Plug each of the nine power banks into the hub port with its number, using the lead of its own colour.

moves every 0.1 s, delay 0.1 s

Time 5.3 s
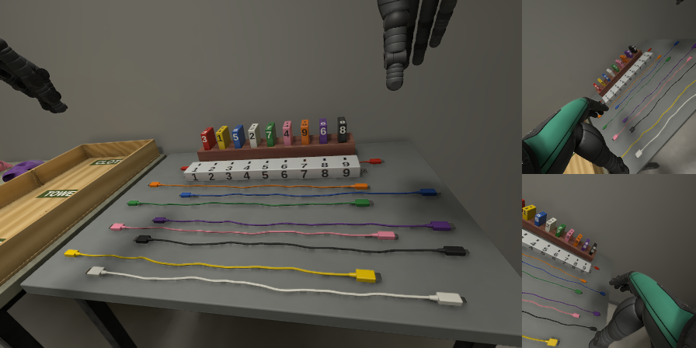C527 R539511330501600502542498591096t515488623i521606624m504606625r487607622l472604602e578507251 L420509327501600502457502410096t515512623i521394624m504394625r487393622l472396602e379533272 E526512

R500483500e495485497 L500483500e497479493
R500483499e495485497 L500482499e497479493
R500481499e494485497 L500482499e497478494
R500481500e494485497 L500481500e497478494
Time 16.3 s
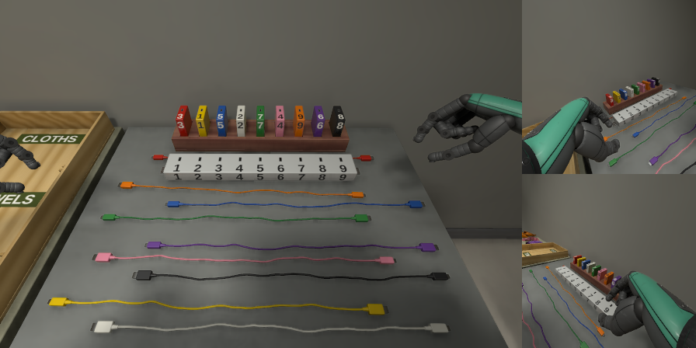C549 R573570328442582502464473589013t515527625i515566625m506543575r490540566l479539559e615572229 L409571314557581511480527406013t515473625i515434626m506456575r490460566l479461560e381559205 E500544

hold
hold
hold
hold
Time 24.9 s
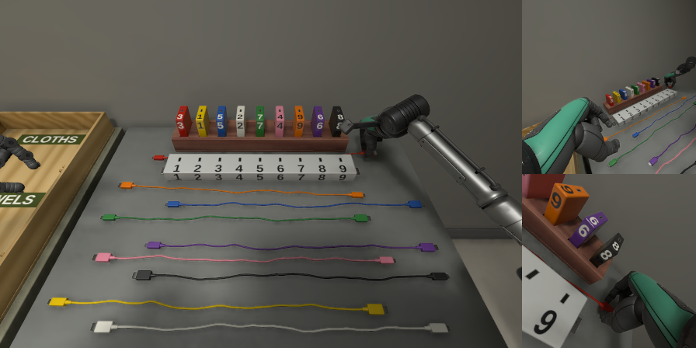C549 R574618374517598500501500600005t515532624i516562626m506544565r490540558l479540552e595576270 L409570314557581511480527406013t515473625i515434626m506456575r490460566l479461560e380559206 E500544

Rr500501501
hold
R501500500t501508498i501492498
R506499500500500499500t501510497i501490497m500500499r500501499
R512499500500500498500m500501498r500501498l500500499
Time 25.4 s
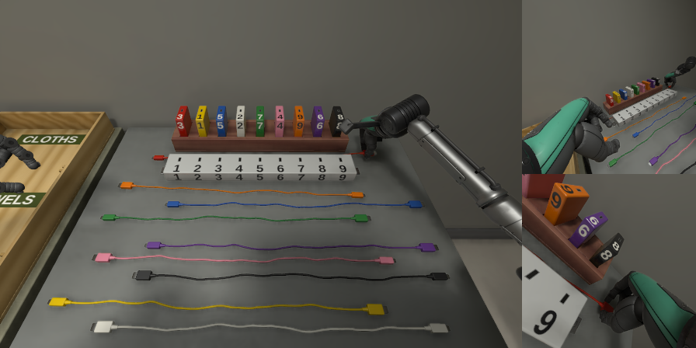C549 R574618374517599500501500600005t515533624i516562626m506544566r490542559l478541553e595576270 L409570314557582511480527406013t515473625i515434626m506456575r490460566l479461560e380559206 E500544

R515505500t501510497i501490497l500501498
R514513500500499499500m500501498r500501498
R509517500m500500498
R503514500500500499500
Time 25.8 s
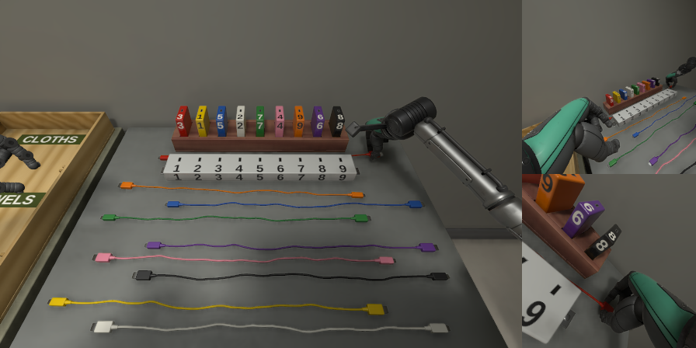C549 R579620374519598500500500600005t515533624i515561626m507545564r490543557l478542552e596575269 L409570314557582511480527406013t515473625i515434626m506456575r490460566l479461560e380559206 E500544

R500508500
hold
Rt501512496i502488496r500500499
Rt501514496i502486496
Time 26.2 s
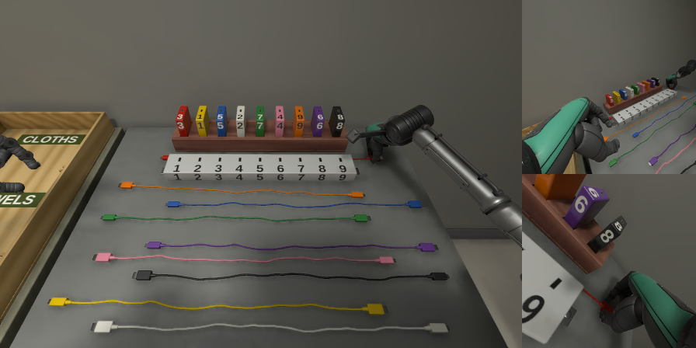C549 R580623374520598500500500600005t515533624i515561626m507545563r490543557l478542551e596576269 L409570314557581511480527406013t515473625i515434626m506456575r490460566l479461560e380559206 E500544

Rt501512497i502489497
Rt500504499i500496499
Rt500499500i500501500r500500501
Rt500499500i500502500
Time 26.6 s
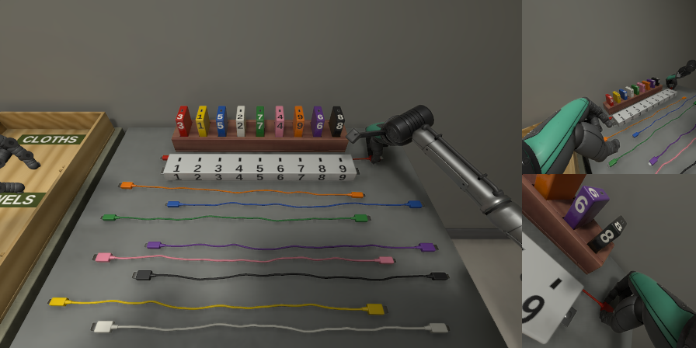C549 R580623374520598500500500600006t515531625i515561626m507545563r490543556l478542551e596576268 L409570314557581511480527406013t515473625i515434626m506456575r490460566l479461560e380559206 E500544

Rt501499500i500503500
Rt500498500i499504500
Rt500495499i499508500m500500502r500500501l500499501
Rt500488499i499514500r500500503l500500503
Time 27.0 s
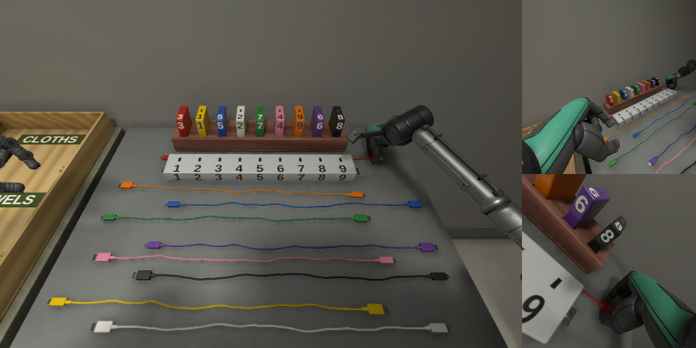C549 R580623374520598500500500600010t515529624i515563625m507545563r490543557l478542552e596576268 L409570314557581511480527406013t515473625i515434626m506456575r490460566l479461560e380559206 E500544

R500502500t501488500i500515500m500499507r500498506l500498505
Rt500494500i500513500m500499504r500499504l500499503
Rt500500501m500500506r499500503l501498504
Rt500502500m500500505r500500502
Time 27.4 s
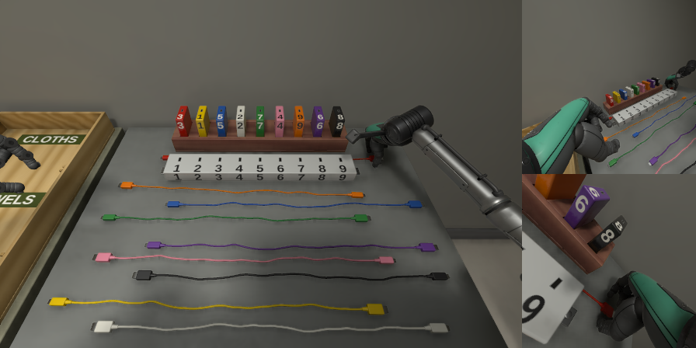C549 R580624374520598500500500600026t515519624i515576625m507544569r490541562l478540556e596576268 L409570314557581511480527406013t515473625i515434626m506456575r490460566l479461560e380559206 E500544

Rt500507499i501497500r500499503l501499503
Rt501514498i501486499m499500500r500499500l501500500
Rt501520496i502479497m500500497r500500497l501500497
Rt501516496i502480496r500500497l501500497
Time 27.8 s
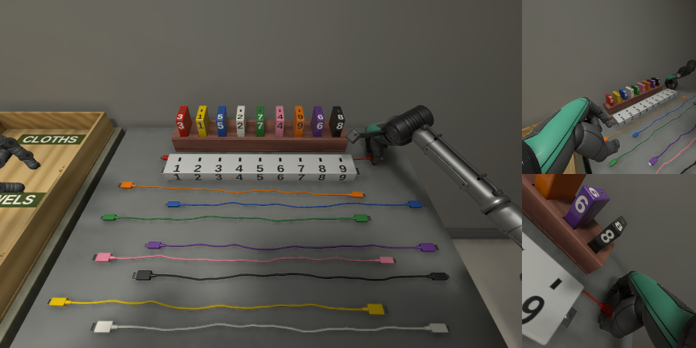C549 R580624374520598500500500600009t516532623i516568624m506544571r490541563l479539557e596576268 L409571314557581511480527406013t515473625i515434626m506456575r490460566l479461560e380559206 E500544

Rt499489502i499506502m500500502r500500502l500500502
Rt499483503i498512503m500500502r500499503
Rt500482502i499513502m500500502r500499503
Rt500494501i499511501m500500502r500500502
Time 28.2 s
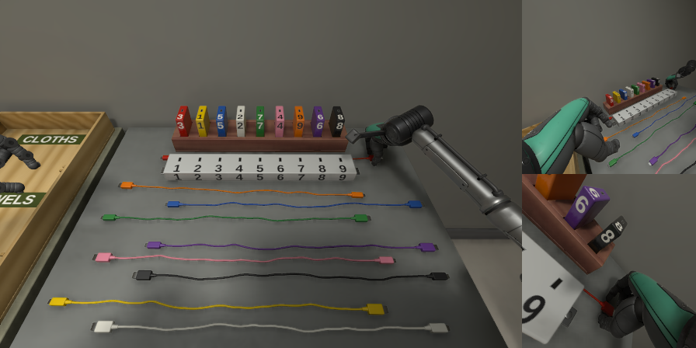C549 R580623374520598500500500600019t515522624i515570626m506543572r490540565l479539559e596576269 L409570314557581511480527406013t515473625i515434626m506456575r490460566l479461560e380559206 E500544

Rt500501500i500509500
Rt500503500
R500501500
R500495500i500503500
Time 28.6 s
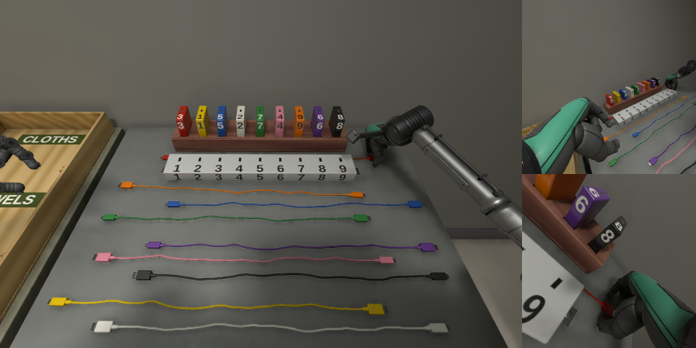C549 R580623374520598500500500600025t515520625i515577625m506543574r490541566l479539559e596576268 L409570314557581511480527406013t515473625i515434626m506456575r490460566l479461560e380559206 E500544

R500488501
R500479501i500497500
R500475500i500495500
R500476500i500495500
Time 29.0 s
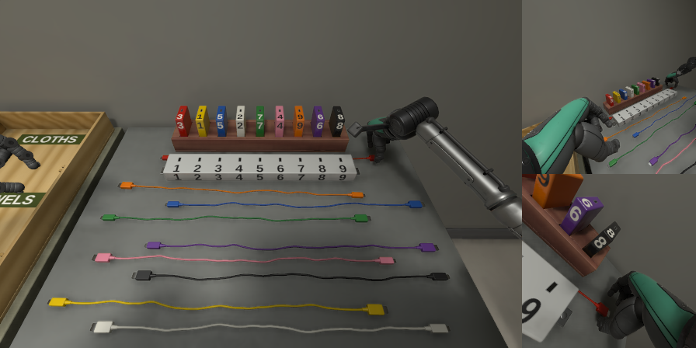C549 R580616374520598500500500600025t515520625i515577626m506543574r490541566l479539559e597574269 L409570314557582511480527406013t515473625i515434626m506456575r490460566l479461560e380559206 E500544

R500481500
R500490500i500498500
R500496500
hold
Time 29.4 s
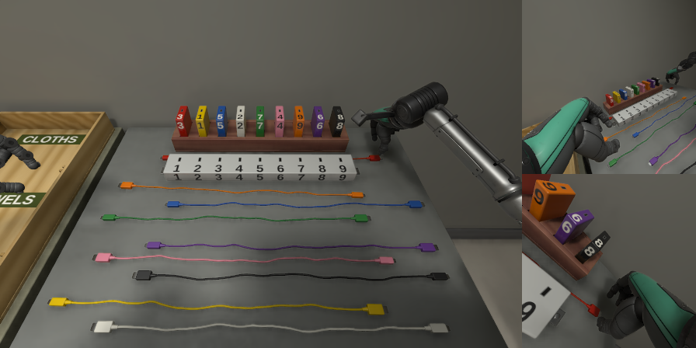C549 R580612374520598500500500600023t515520625i515574626m506543574r490541566l479539559e598573270 L409570314557581511480527406013t515473625i515434626m506456575r490460566l479461560e380559206 E500544

hold
R500502500500500497500t500505500i500494500
R500504500500499493500e500498502
R500506500501499489500t500505500i500494500
R500507501501499486500t500501500i500498500
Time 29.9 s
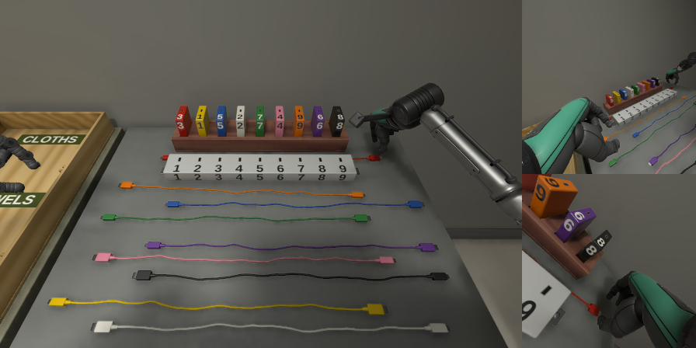C549 R580612374526596500500500600017t515524625i515569626m506543574r490541566l479539559e598573270 L409570314557582511480527406013t515473625i515434626m506456575r490460566l479461560e380559206 E500544

R499510501500499484500t501506499i501493499m500500499r500500499
R500512500500499485500t500502500i500498500m499500500r500499500
R499513500501499489500t500506499i500494499m499500500r500500499
R500512500500499493500t499500500i499502500m500500501r500500501
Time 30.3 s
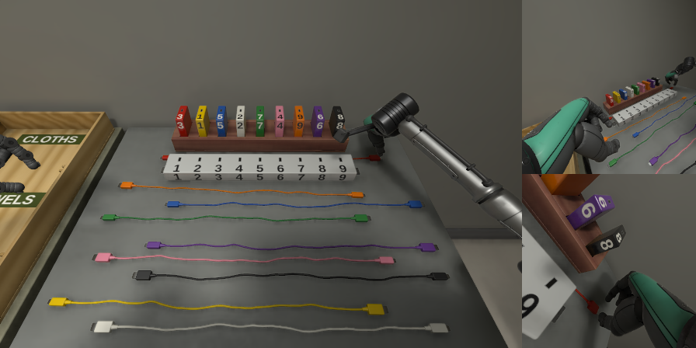C549 R581616374544590501499500600010t516528624i516564625m506543574r490540566l479539559e595574272 L409570314557582511480527406013t515473625i515434626m506456575r490460566l479461560e380559206 E500544

R500508500
R500503500500500499500
hold
hold
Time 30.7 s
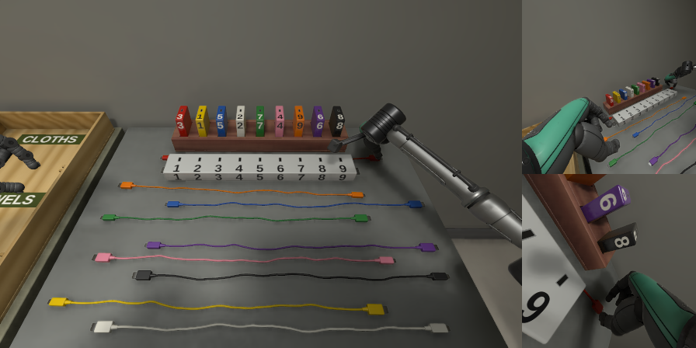C549 R581619375550587501498500600011t515528624i515565625m506543575r490540567l479539559e594575272 L409570314557582511480527406013t515473625i515434626m506456575r490460566l479461560e380559206 E500544

R500504499
R499507499r500500499
R499510500
R500509500
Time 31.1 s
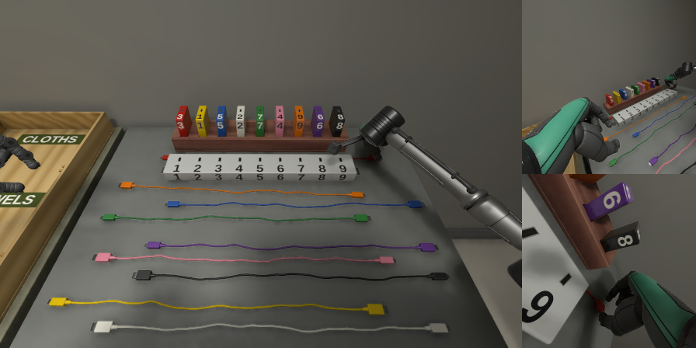C549 R581621374550587501498500600011t515528624i515565625m506543575r490540566l479539559e593575272 L409570314557582511480527406013t515473625i515434626m506456575r490460566l479461560e380559206 E500544

R500509500
R500507500
hold
R500504499
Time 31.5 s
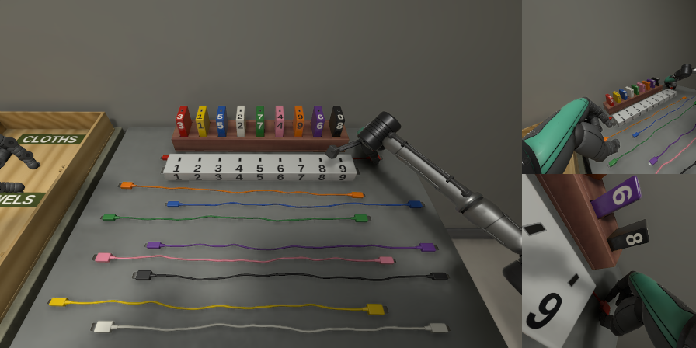C549 R581624375550587501498500600011t514528624i515565625m506543575r490540566l479539559e592576272 L409570314557581511480527406013t515473625i515434626m506456575r490460566l479461560e380559206 E500544

hold
Rt501499500
Rt501502500i500499500
Rt501504500i501496500
hold
Rt501504500
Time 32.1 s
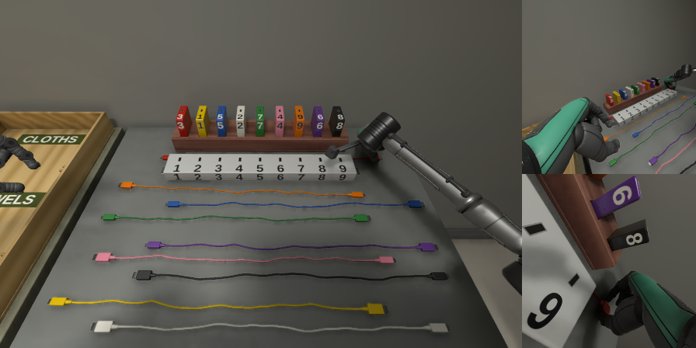C549 R581624375550587502498499600009t515530624i515565625m506543574r490540566l479539559e592576272 L409570314557581511480527406013t515473625i515434626m506456575r490460566l479461560e380559206 E500544

Rt501504500i501495500
Ri501495500
Rt500505500i501494500
Rt500503499i501495498m500500499
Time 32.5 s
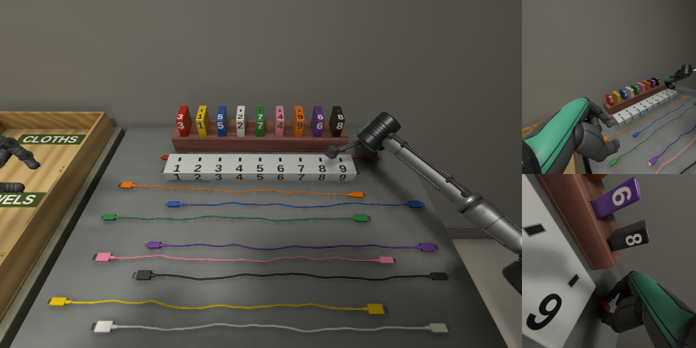C549 R581623375550587502498499600005t515533625i515563626m506543574r490540566l479539559e592576272 L409570314557581511480527406013t515473625i515434626m506456575r490460566l479461560e380559206 E500544

Rt501507498i502491497m500500497r500500498l500500498
Rt501510496i502488495r500500497
Ri502488496m500500497l501500497
Ri502488496m500500497r500500497
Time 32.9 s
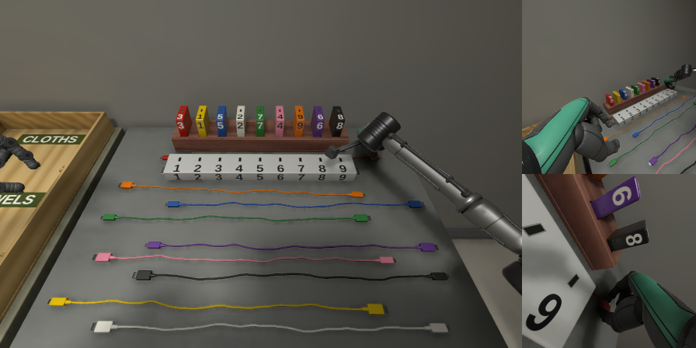C549 R581624375550587502498499600004t515534624i515563625m506544572r490540564l479539558e592576272 L409570314557581511480527406013t515473625i515434626m506456575r490460566l479461560e380559206 E500544

R500503498i502488497m500500497r500500497l501501497
R500498498t501509498m500500497
R501491499m500500497r500500497l500500498
R501485500t501508498i501490497m500500497l500500498
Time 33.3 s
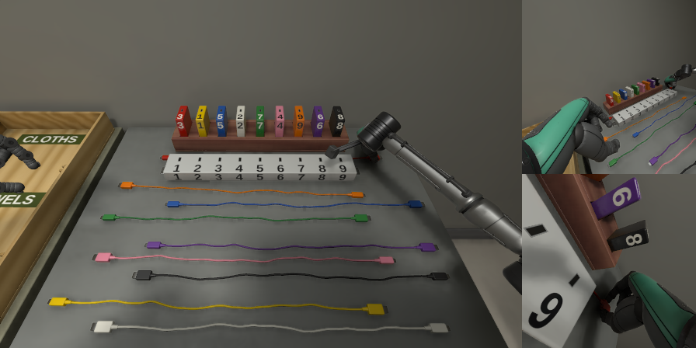C549 R581622374550587501498500600004t515533624i516561625m507544568r491540560l479540554e593576272 L409570314557582511480527406013t515473625i515434626m506456575r490460566l479461560e380559206 E500544

R500483500t501506499i501494499m500500497r500501497
R500490500t501505499i501495499m500501498r499501499l500501499
R500496500m500501500r499502500l500501500
Rm500500501
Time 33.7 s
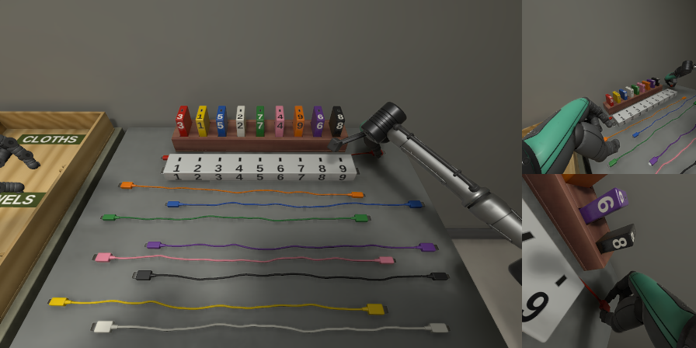C549 R581618374550587501498500600005t515533625i516562626m507545565r490541558l479541553e594575272 L409570314557581511480527406013t515473625i515434626m506456575r490460566l479461560e380559206 E500544

Rr500501501l500500501
R500498499t501507498i501493498m500499501
R498493495t501509497i501491497m500500499r500500499
R495486490m500501498r500501498l500501498
R488477483500500501500t501510497i501490497
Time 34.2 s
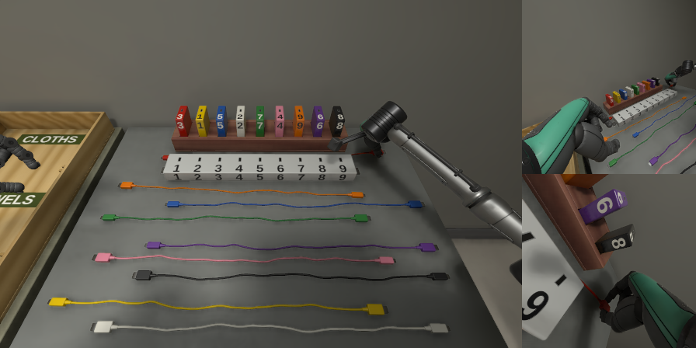C549 R580616373550587501498500600004t515533624i516562626m507544566r490542559l478541554e595574271 L409570314557582511480527406013t515473625i515434626m506456575r490460566l479461560e380559206 E500544

R479471478500500502500m500501498r500501498e509496496
R466476482500500506500t501511497i501489497e500498502
R456485491499501510500t501513496i502487496
R449491498499501512500t502515495i503485495l500500499
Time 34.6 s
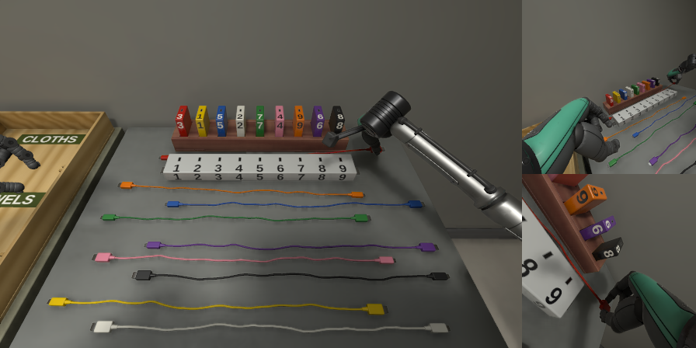C549 R572607367546589502498499600005t515533624i515561626m507545564r490543557l478542552e597574270 L409570314557581511480527406013t515473625i515434626m506456575r490460566l479461560e380559206 E500544

R448494500499501512500t501510497i501490497m500500499
R448495500499500512500
R448495500500500513500
R449495499500501513500
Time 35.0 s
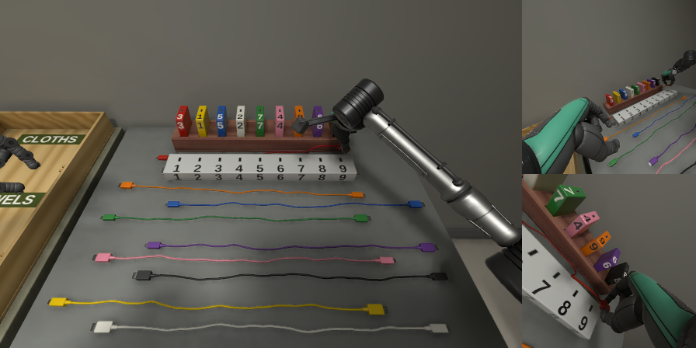C549 R550605366530595501499500600005t515533624i515561626m507545563r490543556l478542551e587577275 L409571314557582511480527406013t515473625i515434626m506456575r490460566l479461560e380559206 E500544

R449495499500501513500
R449495500500500513500
R449495501500500513500e474501509
R449495500500501512500e474500508
